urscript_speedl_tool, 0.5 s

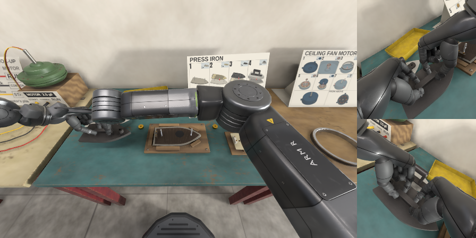R -266 370 288, -29 95 -10, -33 0 94, 3, tips 17 34 124, 15 60 126, 6 45 63, -10 43 56, -22 42 51. L -318 371 289, 35 93 -7, -29 4 -96, 3, tips 16 -34 124, 16 -60 125, 6 -45 63, -10 -43 56, -22 -42 50. Base. Head 0 37. Camera 478, 0 73 68, 100 0 0

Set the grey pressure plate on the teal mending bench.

speedl(in_tool([0.015, 0.011, 0.150, 0.00, -0.01, -0.01]), a=5) # right
rq_move(255) # right
set_thumb([-0.004, 0.000, 0.000]) # right
set_index([-0.001, -0.002, -0.001]) # right
set_middle([0.000, 0.000, 0.000]) # right
set_ring([0.000, 0.000, 0.000]) # right
set_little([0.000, 0.000, 0.000]) # right
speedl(in_tool([-0.102, 0.030, 0.106, 0.00, 0.00, 0.00]), a=5) # left
rq_move(255) # left
set_thumb([0.000, 0.000, 0.000]) # left
set_index([0.000, 0.000, 0.000]) # left
set_middle([0.000, 0.000, 0.000]) # left
set_ring([0.000, 0.000, 0.000]) # left
set_little([0.000, 0.000, 0.000]) # left
set_base([0.000, 0.000, 0.000])
set_head([0.00, 0.00])
